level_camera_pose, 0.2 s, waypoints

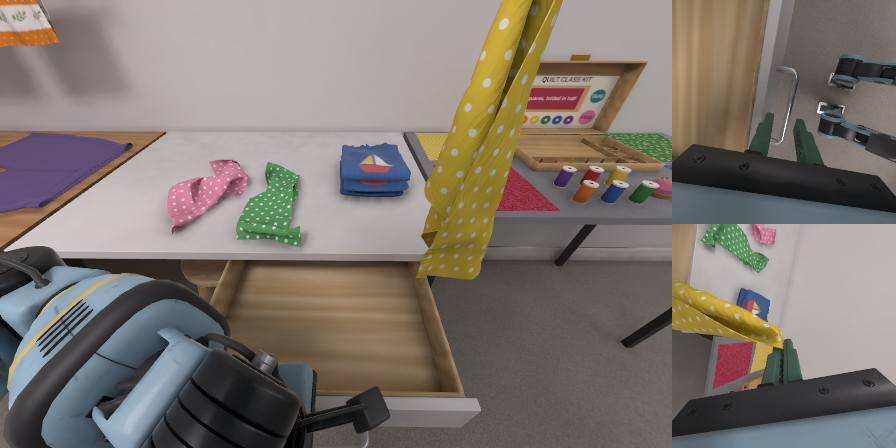R 178 -74 292, -29 50 81, -42 -83 36, 2. L -33 394 71, 16 97 16, -3 17 -99, 29. Base. Head 0 40. Camera 1177, 0 64 77, 100 0 0
R544481323471550581458417536002 L492599268516597516497517401029 B500500500 E500500

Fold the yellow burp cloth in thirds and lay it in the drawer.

R542482322466546582447419523000 L491595269518597516497517402029 E500499
